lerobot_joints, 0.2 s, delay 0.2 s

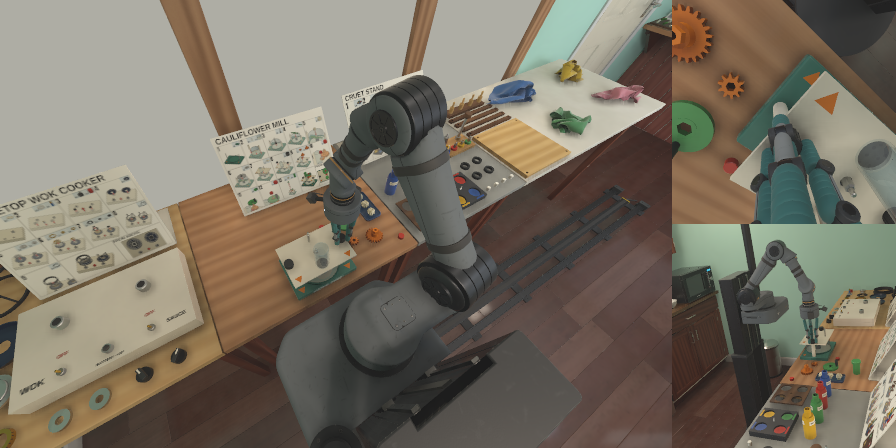R joints 91 -99 33 122 -7 29 99, 373 -112 116, 0 0 -100, -99 14 0, 26. Torso joints 869. Base. Head -31 55. Camera 1 132 832, 49 -29 -82, -52 -86 0
{"j1.pos": 90.7, "j2.pos": -98.8, "j3.pos": 33.1, "j4.pos": 121.6, "j5.pos": -7.4, "j6.pos": 29.0, "j7.pos": 98.7, "grip.pos": 21, "t1.pos": 869.1, "forward.pos": 0.0, "left.pos": 0.0, "turn_left.pos": 0.0, "pan.pos": -31.1, "tilt.pos": 55.3}

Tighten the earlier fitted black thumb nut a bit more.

{"j1.pos": 90.6, "j2.pos": -98.8, "j3.pos": 33.0, "j4.pos": 121.6, "j5.pos": -7.5, "j6.pos": 29.4, "j7.pos": 99.4, "grip.pos": 11, "t1.pos": 869.2, "forward.pos": 0.0, "left.pos": -0.1, "turn_left.pos": 0.0, "pan.pos": -31.1, "tilt.pos": 55.4}
